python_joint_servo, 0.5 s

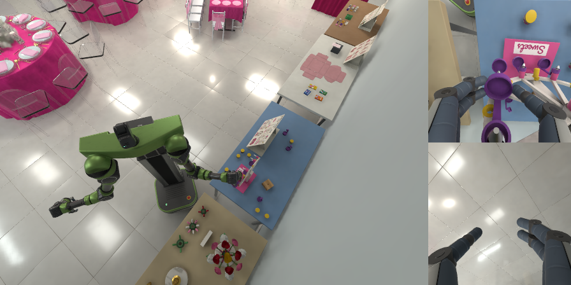R joints 86 23 72 -40 -91 -89, 51 -768 128, 0 -9 -100, 100 5 0, 59, tips 0 -39 145, 12 37 146, -12 38 147. L joints 56 4 119 -34 -98 -124, 275 599 252, 10 5 -99, -53 85 -1, 41, tips 0 29 145, 12 -29 146, -12 -29 146. Torso joints 669. Base. Camera 582 280 1746, -43 15 -89, 29 96 2
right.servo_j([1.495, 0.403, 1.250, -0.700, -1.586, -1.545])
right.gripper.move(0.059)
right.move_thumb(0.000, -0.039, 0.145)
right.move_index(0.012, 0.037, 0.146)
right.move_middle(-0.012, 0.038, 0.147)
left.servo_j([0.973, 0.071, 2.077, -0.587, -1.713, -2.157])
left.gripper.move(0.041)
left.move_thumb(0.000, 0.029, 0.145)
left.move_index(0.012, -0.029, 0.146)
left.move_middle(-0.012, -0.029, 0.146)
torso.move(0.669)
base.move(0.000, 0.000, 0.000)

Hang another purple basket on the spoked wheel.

right.gripper.move(0.060)
right.move_index(0.012, 0.038, 0.147)
left.gripper.move(0.053)
left.move_thumb(0.000, 0.036, 0.145)
left.move_index(0.012, -0.035, 0.146)
left.move_middle(-0.012, -0.035, 0.147)
